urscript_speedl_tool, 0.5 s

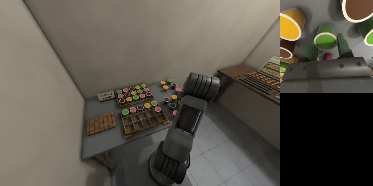R 345 607 503, 0 100 1, 90 0 -43, 50. Camera 662, 0 70 72, 100 0 0

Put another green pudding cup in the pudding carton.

speedl(in_tool([-0.037, -0.040, -0.155, 0.00, 0.00, 0.00]), a=5)
rq_move(126)
